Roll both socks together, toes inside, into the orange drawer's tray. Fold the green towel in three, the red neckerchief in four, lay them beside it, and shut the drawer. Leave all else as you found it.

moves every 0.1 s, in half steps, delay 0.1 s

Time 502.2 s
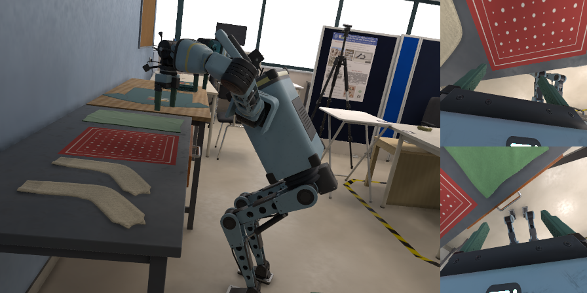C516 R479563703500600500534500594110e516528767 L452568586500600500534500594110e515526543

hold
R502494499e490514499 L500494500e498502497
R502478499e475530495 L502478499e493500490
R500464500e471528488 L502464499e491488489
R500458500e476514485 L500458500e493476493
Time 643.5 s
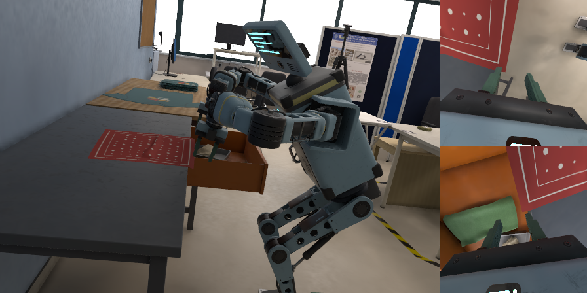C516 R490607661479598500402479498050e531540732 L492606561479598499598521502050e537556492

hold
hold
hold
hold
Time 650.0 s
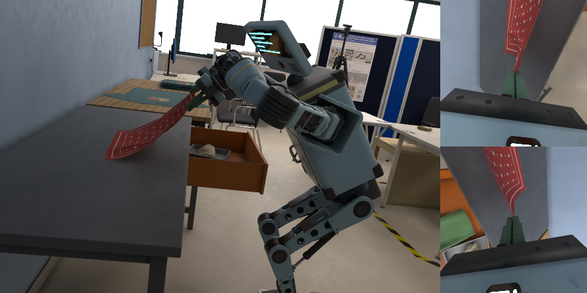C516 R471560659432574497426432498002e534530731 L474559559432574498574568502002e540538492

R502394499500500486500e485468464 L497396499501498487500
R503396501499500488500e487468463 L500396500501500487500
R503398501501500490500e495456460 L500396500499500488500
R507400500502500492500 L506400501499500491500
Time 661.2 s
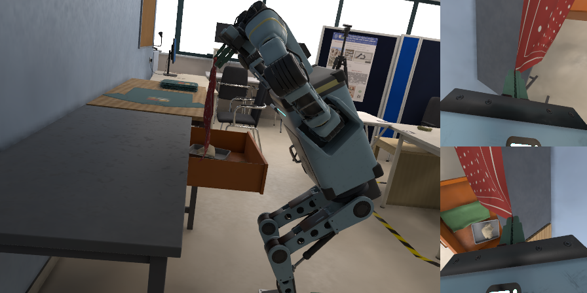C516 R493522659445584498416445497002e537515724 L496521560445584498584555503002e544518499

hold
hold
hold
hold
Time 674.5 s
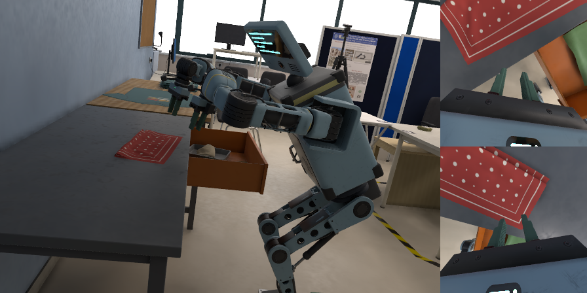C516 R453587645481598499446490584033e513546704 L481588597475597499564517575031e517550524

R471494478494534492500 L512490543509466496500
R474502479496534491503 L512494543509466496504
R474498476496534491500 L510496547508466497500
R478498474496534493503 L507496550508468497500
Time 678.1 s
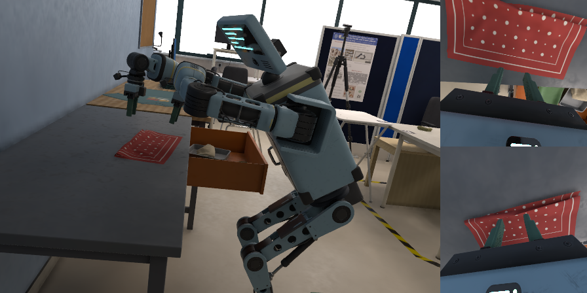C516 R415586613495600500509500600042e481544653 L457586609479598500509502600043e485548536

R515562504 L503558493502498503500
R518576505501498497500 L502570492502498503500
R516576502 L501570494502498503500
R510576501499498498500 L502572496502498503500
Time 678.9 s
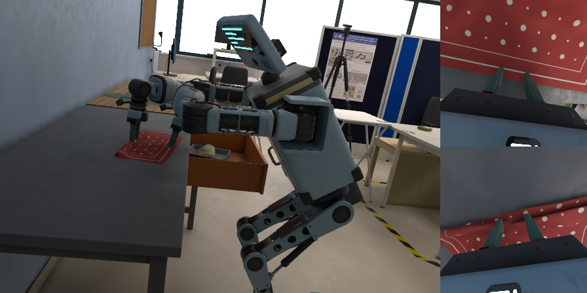C516 R420614613497600500507500600045e480559663 L458612607476597502507500600043e485562531

R500520500 L500520500
R500514500 L500512500
hold
hold
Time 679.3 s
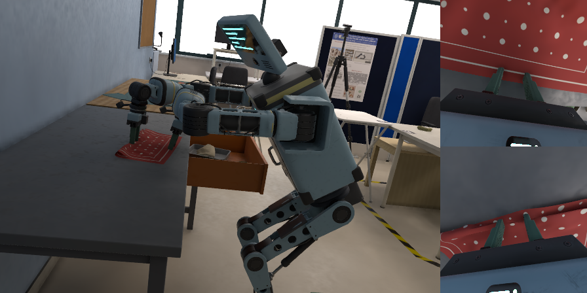C516 R420616613496600500507500600042e480560662 L458614607475597502507500600043e485564531

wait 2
R500510500500500500503
hold
R498510501499500498490
hold
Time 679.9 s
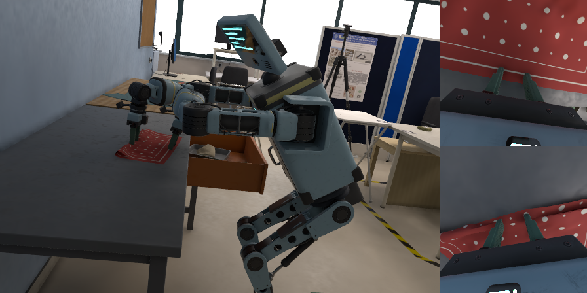C516 R420616613496600501507499600045e480560662 L458614607475597502507500600042e485564531

hold
hold
R498510497498500501490
R498510497498500501490 L497510499
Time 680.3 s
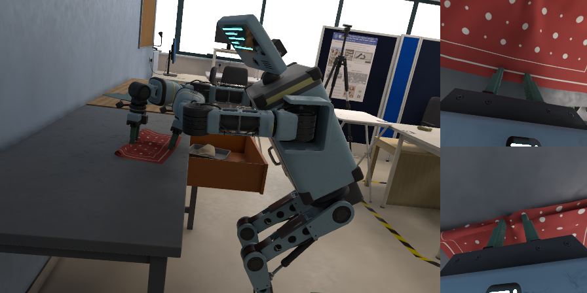C516 R420616614497600501507499600035e480560662 L458614607475597501507500600043e485564531

R497510499
hold
R497510499499500498494 L497510499502500499490
L497510499500500500490
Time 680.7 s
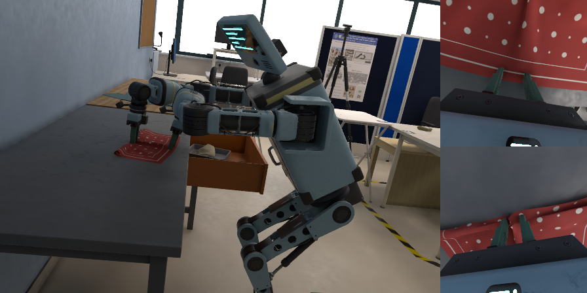C516 R420616613496600501507499600025e480560662 L458614607476597502507500600043e485564531

hold
R499510498498500501500 L498510501502500499500
R497510499498500501492 L498510501502500499493
hold
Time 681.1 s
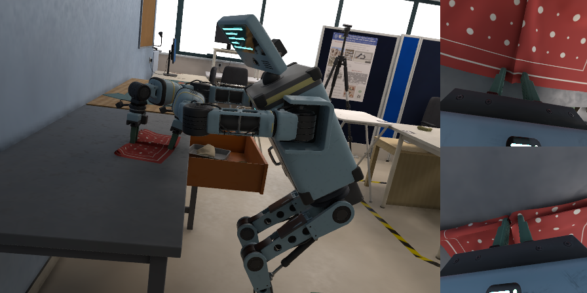C516 R420616613496600501507500600013e480560662 L457614607475597501507500600027e485564531

R496510498 L497510502
hold
R497510499500500500494 L497510499502500499493
R497510499500500500494 L497510499
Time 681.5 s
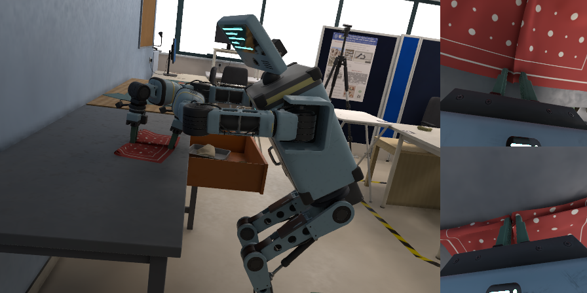C516 R419616613496600500507500600005e480560661 L457614607475597501507500600020e485564531

hold
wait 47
L497510499500500500492
L496510501
R497510499
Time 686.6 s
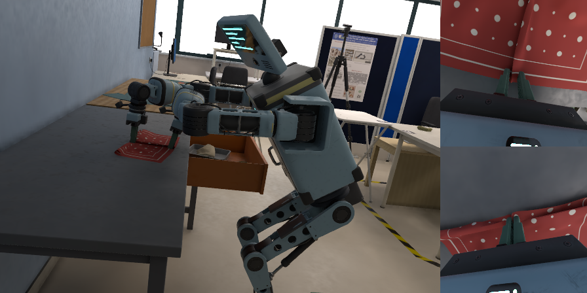C516 R419616613496600501507500600003e480560661 L457614607475597502507500600012e485564531

hold
L497510499501500497494
R496510498 L497510499501500497494
L497510499500500500500
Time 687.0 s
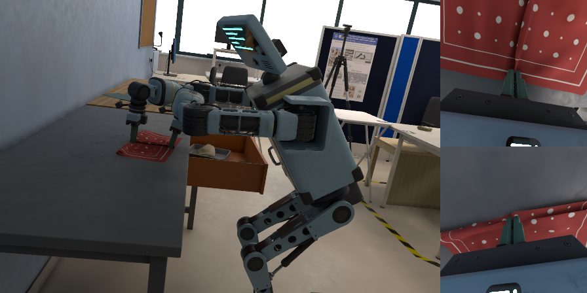C516 R419616613497600501507500600003e480560661 L457614607476597502507500600003e485564531

R497510499
hold
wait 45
R497498499 L497498499
R498480501 L497480499
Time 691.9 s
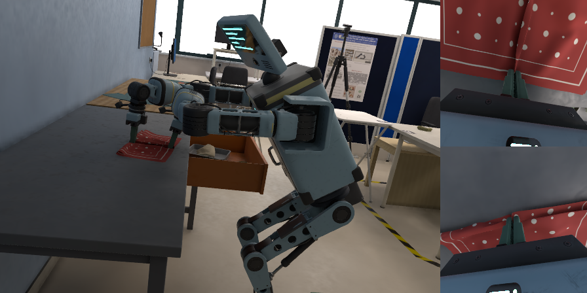C516 R419616613496600500507500600003e480560661 L457614607475597502507500600003e485564531

R500460500 L496460501
R503450501 L500450500
R502460499 L500462500
L500484500
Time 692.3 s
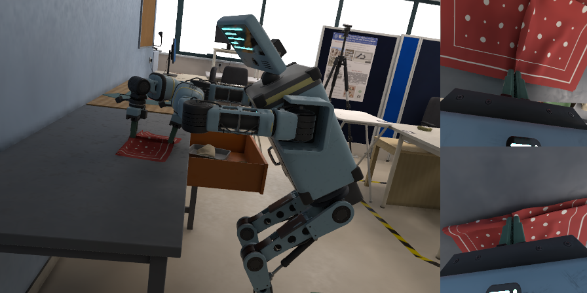C516 R419608613496600500507500600003e480557661 L456606607476597502507500600003e485560531

hold
R500500500
hold
hold
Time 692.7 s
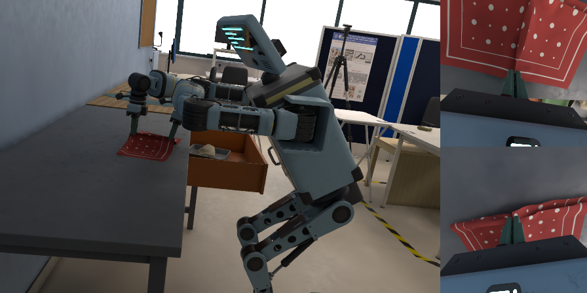C516 R419606613496600500507500600003e480556661 L456604607476597502507500600003e485559531

hold
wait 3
R502484492496488493500 L499484510501488494500e500486514
R504466481491478489500 L498464516503480491500e500476522
R512444471487484492500 L506440508504486495500
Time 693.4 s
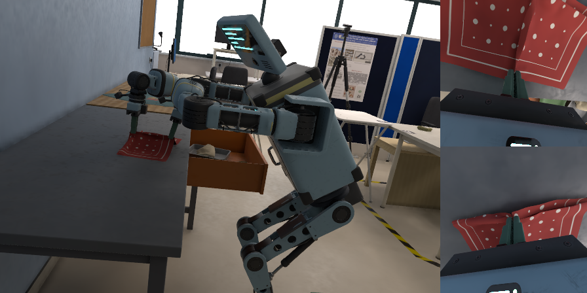C516 R419604612500600498501502600003e480555660 L456602608478598501501499600003e485558532

R520428465486494497500e502464496 L513426494503494498500
R528418462487500499500 L522418483504500499500
R532418464487500499500 L531420474506502501500
R537424465489500498500 L537424468506502501500
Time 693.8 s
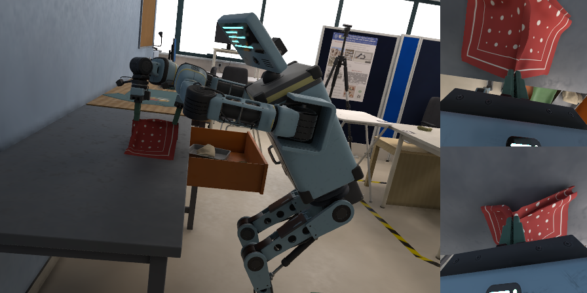C516 R424588604502599488497512599003e481548658 L460585607479598504498495600003e485550532

R539422469490500499500 L537424465507500500500
R540424470490500499500e503486505 L539424462506500498500e515440451
R540426470490500499500e508464504 L541426458506502498500e519436446
R540428470492500498500 L542428455507502500500e525440444
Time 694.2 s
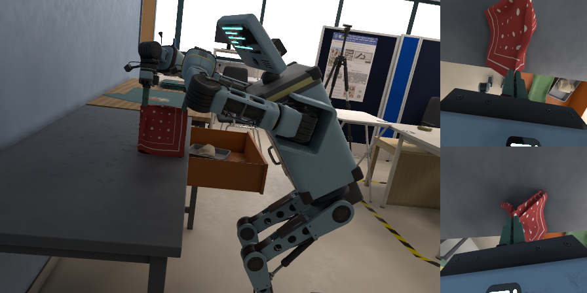C516 R432571597502598480497520598003e482543659 L469569599479597509498490600003e487541522

R538430474492500498500 L539432454507502500500e526448446
R525462483 L524460472e516472470
R507488496
hold
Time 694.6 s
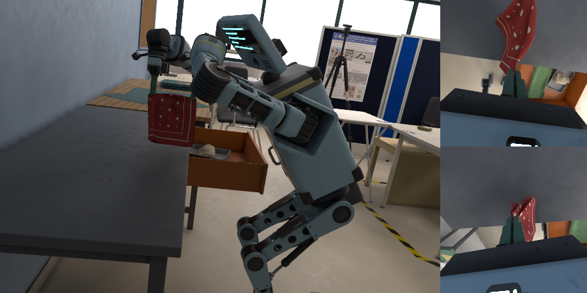C516 R439559593503597476497524597003e483535660 L476557591479597514500486599003e492531512

R498500501
hold
hold
R502500499
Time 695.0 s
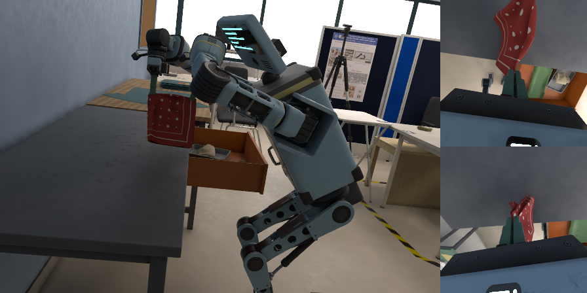C516 R438559593503597476497524597003e483535659 L475557591479597513500486599003e492531512

hold
hold
hold
hold
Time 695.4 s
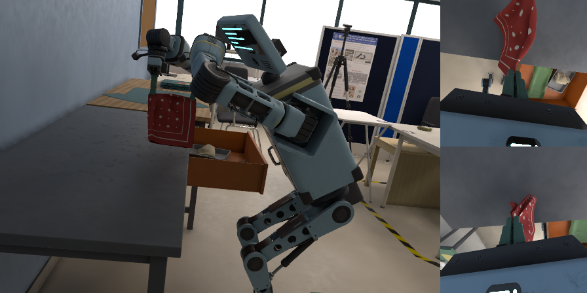C516 R439559593503597476497524597003e483535659 L475557591479597513500486599003e492531512

hold
hold
hold
hold
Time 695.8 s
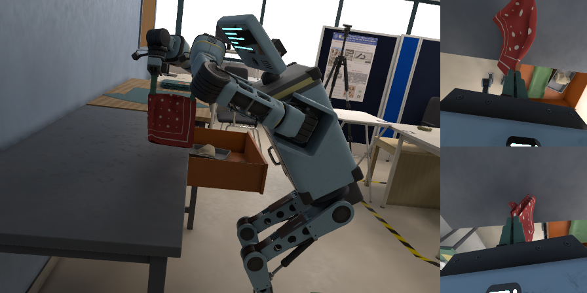C516 R439559593503597476497524597003e483535659 L475557591479597513500486599003e492531512

hold
hold
hold
hold
